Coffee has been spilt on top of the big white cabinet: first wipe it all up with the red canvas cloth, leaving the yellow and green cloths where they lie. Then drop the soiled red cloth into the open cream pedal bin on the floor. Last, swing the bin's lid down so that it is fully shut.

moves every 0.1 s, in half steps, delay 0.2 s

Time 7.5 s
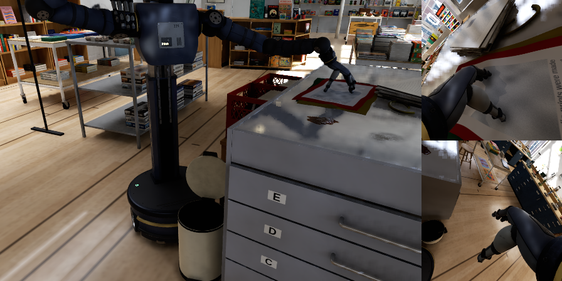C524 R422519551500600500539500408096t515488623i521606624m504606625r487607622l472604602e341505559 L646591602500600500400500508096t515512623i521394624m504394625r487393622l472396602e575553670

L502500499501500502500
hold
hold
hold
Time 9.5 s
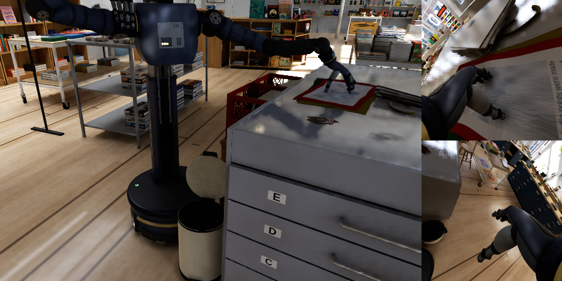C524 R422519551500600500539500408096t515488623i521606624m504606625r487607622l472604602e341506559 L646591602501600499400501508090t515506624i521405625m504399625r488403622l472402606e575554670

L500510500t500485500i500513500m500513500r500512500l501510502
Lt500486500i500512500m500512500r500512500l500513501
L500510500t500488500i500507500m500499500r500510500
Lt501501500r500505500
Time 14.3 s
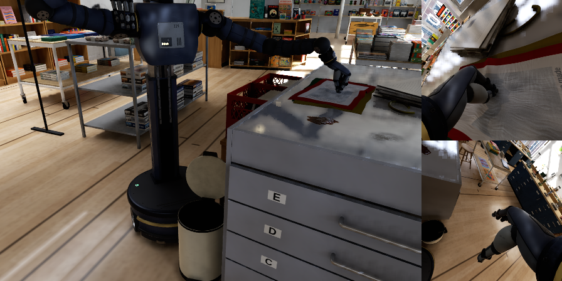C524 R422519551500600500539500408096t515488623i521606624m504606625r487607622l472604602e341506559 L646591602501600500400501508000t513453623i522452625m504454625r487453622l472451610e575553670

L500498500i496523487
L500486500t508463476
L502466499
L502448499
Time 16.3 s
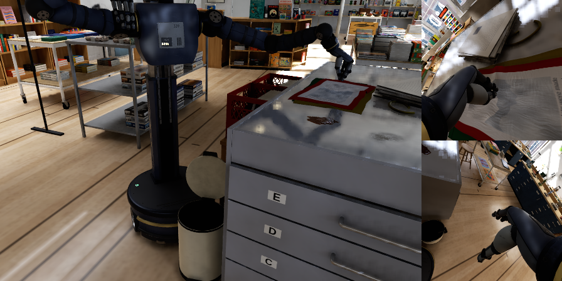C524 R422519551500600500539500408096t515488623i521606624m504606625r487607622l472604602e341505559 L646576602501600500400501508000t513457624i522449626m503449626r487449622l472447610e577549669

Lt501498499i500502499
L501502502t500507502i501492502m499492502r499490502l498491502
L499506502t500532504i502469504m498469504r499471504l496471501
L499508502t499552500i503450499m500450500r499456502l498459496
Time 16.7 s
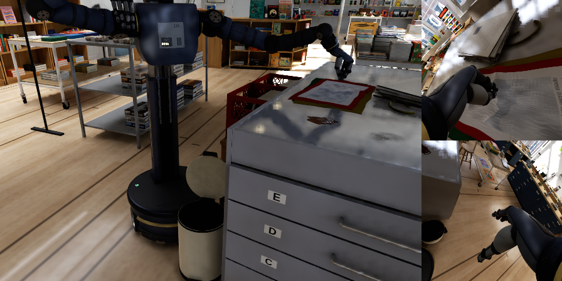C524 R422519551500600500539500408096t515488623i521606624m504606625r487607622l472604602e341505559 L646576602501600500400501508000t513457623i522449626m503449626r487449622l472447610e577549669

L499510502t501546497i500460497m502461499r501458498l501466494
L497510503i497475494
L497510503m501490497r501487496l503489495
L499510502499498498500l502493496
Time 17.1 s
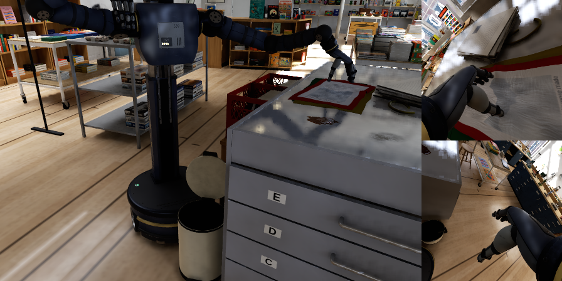C524 R422519551500600500539500408096t515488623i521606624m504606625r487607622l472604602e341505559 L646578602501600500400501508092t514507624i524400626m503401628r487401624l470404607e577550670

L499510502t501500500
L497512503t501500500i500496499
L497512503
L497510503
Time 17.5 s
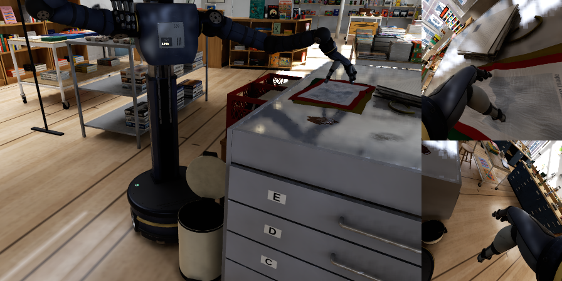C524 R422519551500600500539500408096t515488623i521606624m504606625r487607622l472604602e341505559 L645580603501600499400501507096t515512623i521398625m504394625r487393621l472397603e576550671

L497510503
L499510502
L499510502
L499510502
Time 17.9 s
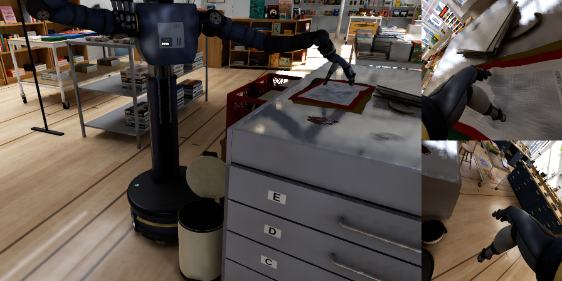C524 R422519551500600500539500408096t515488623i521606624m504606625r487607622l472604602e341505559 L645583604501600499400501507096t515512623i521394624m504394625r487393621l472397603e576551672

L497510503501498498500
L497508505
L497508503500500500500
L499508502
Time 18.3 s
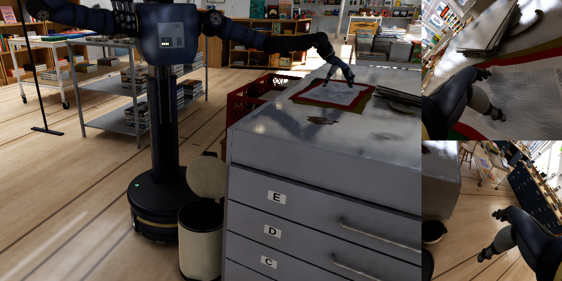C524 R422519551500600500539500408096t515488623i521606624m504606625r487607622l472604602e341505559 L644585604502600500400502506096t515512623i521394624m504394625r487393621l472397603e576551673

L499508502
L499508502
L498506501
L498504501
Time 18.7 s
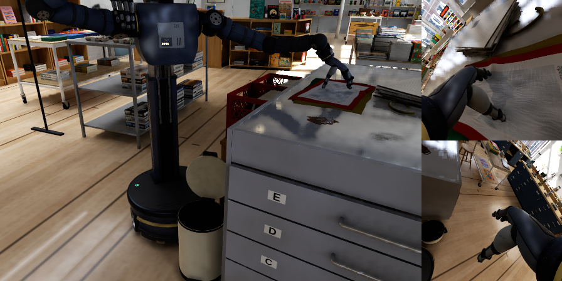C524 R422519551500600500539500408096t515488623i521606624m504606625r487607622l472604602e341505559 L644587605502600500400502506096t515512623i521394624m504394625r487393621l472397603e576552675

L498504501
hold
L501502502
hold
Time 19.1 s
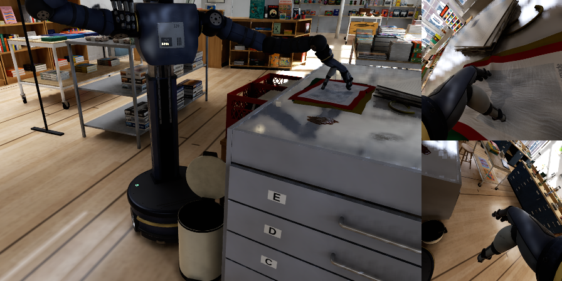C524 R422519551500600500539500408096t515488623i521606624m504606625r487607622l472604602e341505559 L644588605502600500400502506096t515512623i521394624m504394625r487393621l472397603e575552675

hold
hold
hold
hold
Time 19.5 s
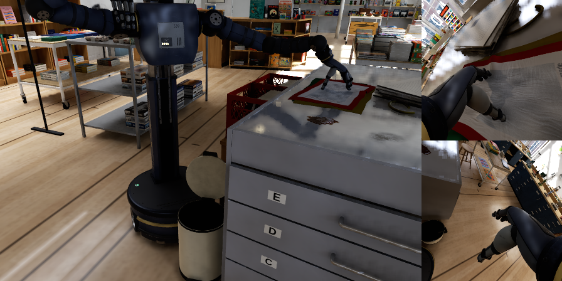C524 R422519551500600500539500408096t515488623i521606624m504606625r487607622l472604602e341505559 L644588605502600500400502506096t515512623i521394624m504394625r487393621l472397603e575552675

hold
hold
hold
L500504500
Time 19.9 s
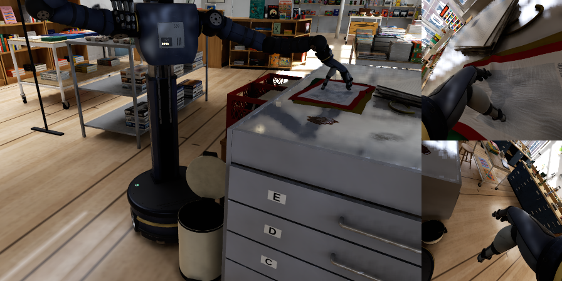C524 R422519551500600500539500408096t515488623i521606624m504606625r487607622l472604602e341505559 L644588605502600500400502506096t515512623i521394624m504394625r487393621l472397603e575552675

hold
L500504500
L500504500
hold
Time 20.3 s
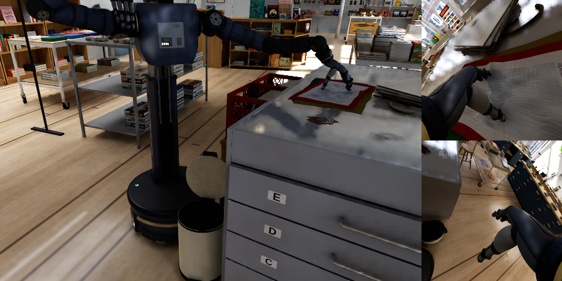C524 R422519551500600500539500408096t515488623i521606624m504606625r487607622l472604602e341506559 L644589605502600500400502506096t515512623i521394624m504394625r487393621l472397603e575552675

L498504501
hold
L500502500
L500504500
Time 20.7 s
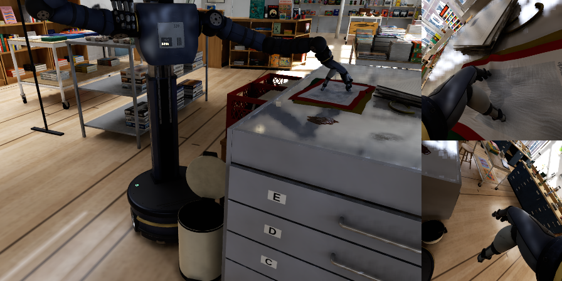C524 R422519551500600500539500408096t515488623i521606624m504606625r487607622l472604602e341505559 L644590605502600500400502506096t515512623i521394624m504394625r487393621l472397603e575552675

hold
hold
hold
hold
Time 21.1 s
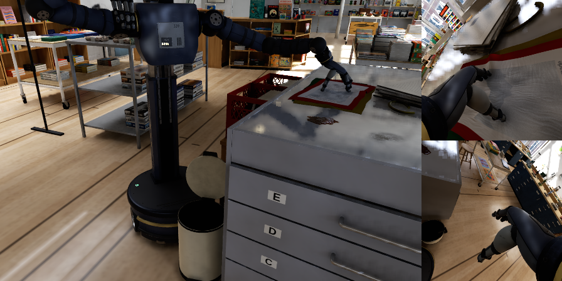C524 R422519551500600500539500408096t515488623i521606624m504606625r487607622l472604602e341505559 L644590605502600500400502506096t515512623i521394624m504394625r487393621l472397603e575553675

hold
hold
hold
L500502500
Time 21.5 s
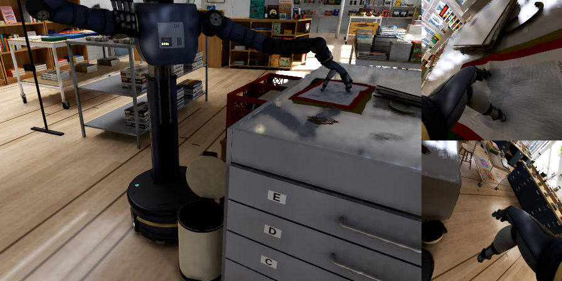C524 R422519551500600500539500408096t515488623i521606624m504606625r487607622l472604602e341505559 L644590605502600500400502506096t515512623i521394624m504394625r487393621l472397603e575553675

L500504500
L500508500
hold
L499508498
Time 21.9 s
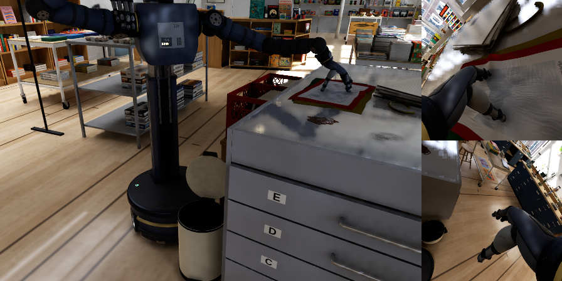C524 R422519551500600500539500408096t515488623i521606624m504606625r487607622l472604602e341505559 L644591605502600500400502506096t515512623i521394624m504394625r487393621l472397603e575553675

hold
L500510500m501499501
Lt501499500
hold
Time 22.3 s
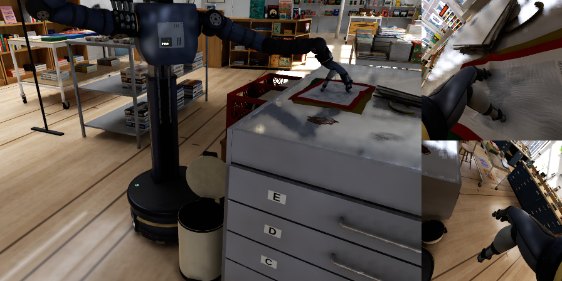C524 R422519551500600500539500408096t515488623i521606624m504606625r487607622l472604602e341505559 L644591605502600500400502506096t515513623i521394624m504394625r487393621l472397603e575553675

Lt501498500
hold
Lt501497500
Lt501496501m500501500
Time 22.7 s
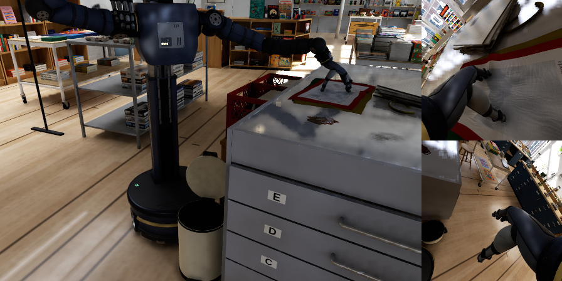C524 R422519551500600500539500408096t515488623i521606624m504606625r487607622l472604602e341506559 L644591605502600500400502506096t515512622i521394624m504393626r487393621l472397603e575553675

hold
hold
Lm500501500
hold
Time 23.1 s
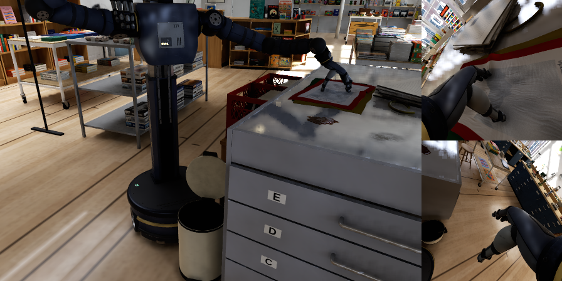C524 R422519551500600500539500408096t515488623i521606624m504606625r487607622l472604602e341506559 L644591605503600500400503506096t515512622i521394624m504393625r487393621l472397603e575553675

hold
hold
Lm500502500
hold
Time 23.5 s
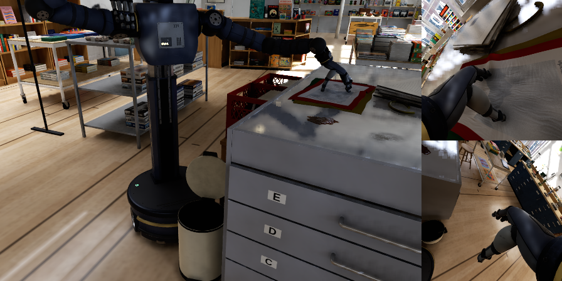C524 R422519551500600500539500408096t515488623i521606624m504606625r487607622l472604602e341506559 L644591605502600500400502506096t515511623i521394624m504393625r487393621l472397603e575553675

hold
Lm500502501
hold
hold
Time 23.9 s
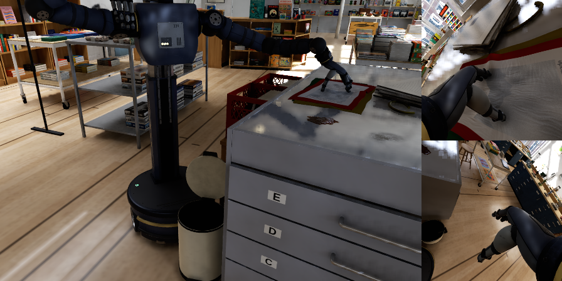C524 R422519551500600500539500408096t515488623i521606624m504606625r487607622l472604602e341506559 L644591605502600500400502506096t515511623i521394624m504393625r487393621l472397603e575553675

hold
Lm500503501
hold
hold
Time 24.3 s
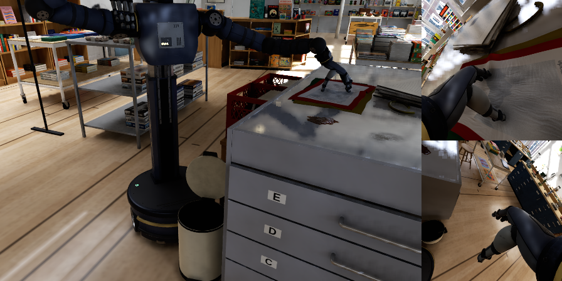C524 R422519551500600500539500408096t515488623i521606624m504606625r487607622l472604602e341505559 L644591605502600500400502506096t515511623i521394624m504393625r487393621l472397603e575553675

hold
Lt500494502i500504501m500504500r500502500l500502501
Lt500488502i500508501m500506500r500506500l500504502
Lt500489502i500508501l500504502
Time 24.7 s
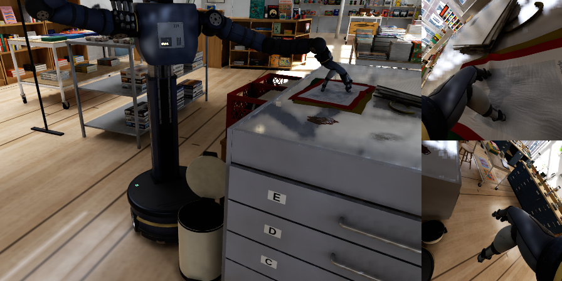C524 R422519551500600500539500408096t515488623i521606624m504606625r487607622l472604602e341505559 L644591605502600500400502506096t515511623i521394624m504393625r487393621l472397603e575553675

Li500506500m500506500r500506500l500505502
Lt500492501i500505500m500506500r500506500l500505502
Lt500492501i500505500m500506500r500506500l500506502
Li500505500m500506501r500506500l499506501
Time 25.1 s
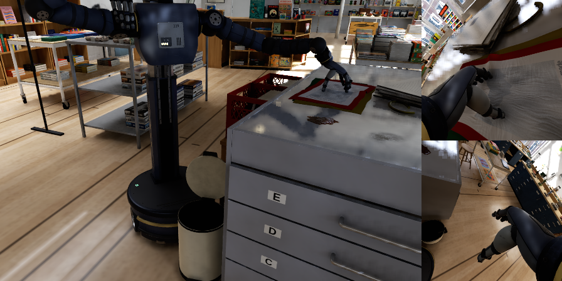C524 R422519551500600500539500408096t515488623i521606624m504606625r487607622l472604602e341505559 L643591605502600499400502506090t515506624i521404625m504398625r487401621l473407608e575553675

Lt500492501i500505500m500506501r500506500l499503500
Li500505500r500506500l499500499
Lt500492501i500505500r500506500
Li500505500m500505500r500506500l499497498
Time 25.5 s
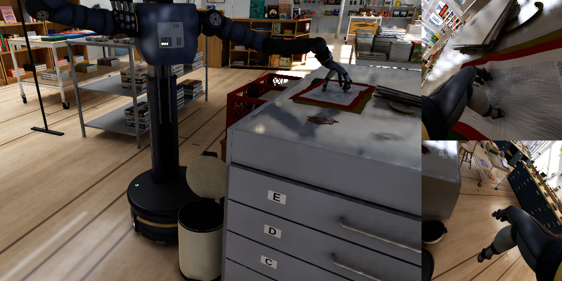C524 R422519551500600500539500408096t515488623i521606624m504606625r487607622l472604602e341505559 L644591605502600499400502506083t515504624i521411625m504402625r487409621l473417611e575553675

Li500505500r500505500l499497498
Lt500497501i500505500m500505500r500505500l499492498
Li500505500m500505500r500505500
Li500505500m500505500r500505500
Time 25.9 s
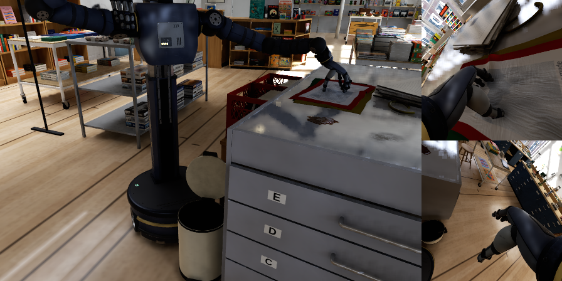C524 R422519551500600500539500408096t515488623i521606624m504606625r487607622l472604602e341505559 L644591605502600499400502506079t515504624i521416625m504404625r487416621l473417611e575553675

L500512500t500498500i500505500m500505500r500505500
Li500505500m500505500r500505500
Li500505500m500505500r500505500
Li500505500m500505500r500505500
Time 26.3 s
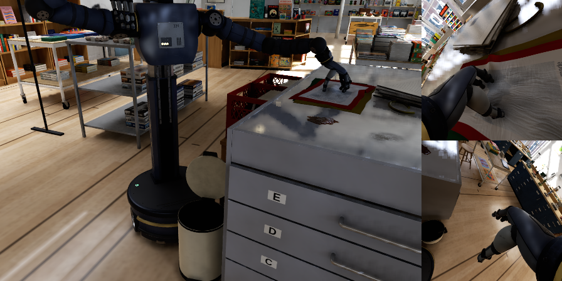C524 R422519551500600500539500408096t515488623i521606624m504606625r487607622l472604602e341505559 L644591605502600499400502506076t515505624i521420625m504408625r488422621l472410609e575553675

L500510500i500505500m500505500r500505500
Li500505500m500505500r500505500
Li500505500m500505500r500504500
Li500506500m500505500r500505500
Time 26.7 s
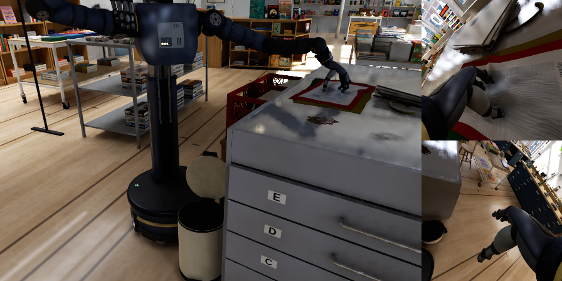C524 R422519551500600500539500408096t515488623i521606624m504606625r487607622l472604602e341505559 L644591605502600499400502506072t515504624i521422626m504413625r488429621l472410609e575553675

L500512500m500505500r500504500
Li500503500m500505500r500504500
Li500501499m500505500r500505500
Lm500505500
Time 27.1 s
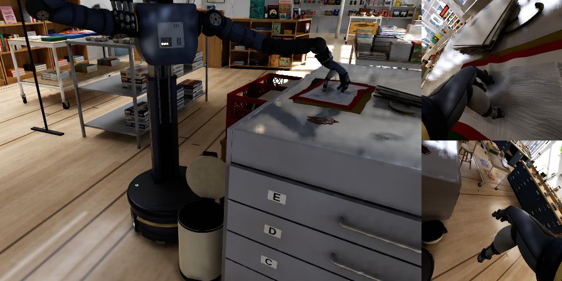C524 R422519551500600500539500408096t515488623i521606624m504606625r487607622l472604602e341505559 L644590605503600499400503506069t515505624i521424626m504419625r488434621l472410609e575553675

L500510500m500505500r500505500
Lm500505500r500505500
Lm500505500r500505500
L500512500m500505500r500505500
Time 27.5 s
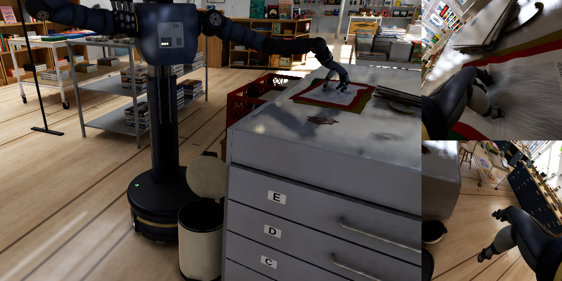C524 R422519551500600500539500408096t515488623i521606624m504606625r487607622l472604602e341505559 L644591605502600499400502506067t515504624i521424625m504422625r488440621l472410609e575553675

Lm500506500r500505500
L500510500r500505500
Lm500506500r500505500
Lt500485502i500505500m500503499r500484500
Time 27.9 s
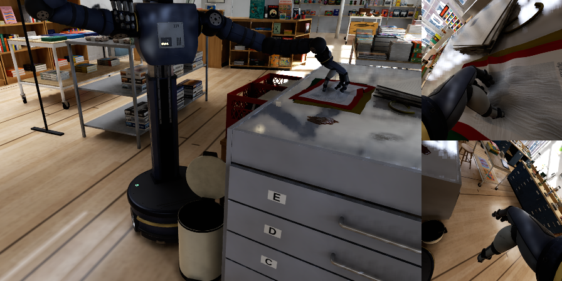C524 R422519551500600500539500408096t515488623i521606624m504606625r487607622l472604602e341505559 L644590605502600499400502506065t515504624i521424625m504424626r488445622l472410609e575553675

L498512501t501466500i499514498m501508498l500501500
Lt503450494i499522495m501512496l501502501
L502512499t504452490i499520494m501513496r500497500l500502501
L504512499t505460484i499522493m500520496r500508500l500503501
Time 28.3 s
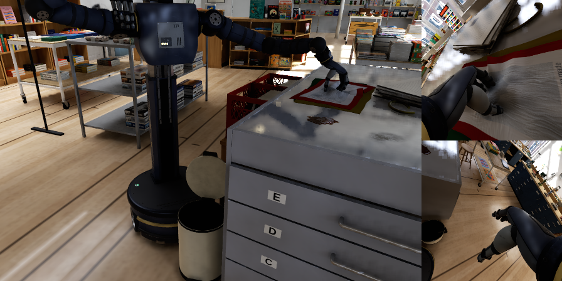C524 R422519551500600500539500408096t515488623i521606624m504606625r487607622l472604602e341505559 L643590605502600499400502506044t514490625i521434624m504429625r488432622l472411609e575553675

Li499518495m500519497r500516500l500501500
L498506501t502480490i500518495m500516497r500515499
Lt504476488i502519493m501514496r500512499
Lt504473487i501520492m501513496r500508499
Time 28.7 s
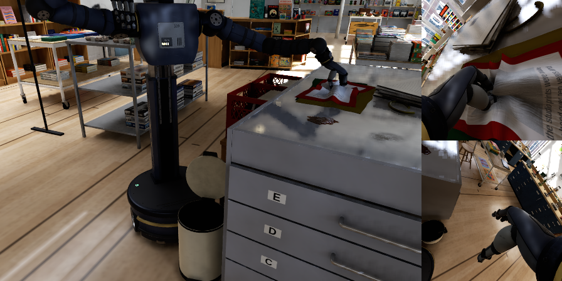C524 R422519551500600500539500408096t515488623i521606624m504606625r487607622l472604602e341506559 L644591605502600500400502506002t515463621i517448622m504445623r487442622l473415610e575553675

Lt504472486i497522491m501514496r500506500
L500510500t504470485i497522490m500514495
L500512500t504468483i497524489m501515494
Lt504466482i497524488m502515494
